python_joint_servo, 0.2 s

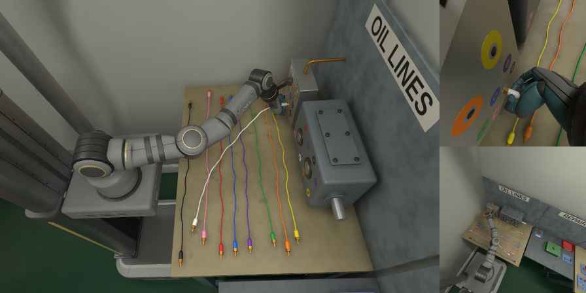R joints -5 102 110 49 -127 75 166, 647 319 43, 55 64 -54, -2 -64 -77, 1, tips 13 30 89, 16 49 91, 6 38 52. Torso joints 570. Base. Camera 430 -354 810, -5 54 -84, 100 -1 -7
arm.servo_j([-0.082, 1.779, 1.917, 0.856, -2.217, 1.302, 2.892])
arm.gripper.move(0.001)
arm.move_thumb(0.013, 0.030, 0.089)
arm.move_index(0.016, 0.049, 0.091)
arm.move_middle(0.006, 0.038, 0.052)
torso.move(0.570)
base.move(0.000, 0.000, 0.000)

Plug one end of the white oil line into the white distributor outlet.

arm.servo_j([-0.115, 1.764, 1.923, 0.780, -2.209, 1.277, 2.857])
arm.gripper.move(0.000)
arm.move_thumb(0.017, 0.046, 0.080)
arm.move_index(0.019, 0.032, 0.080)
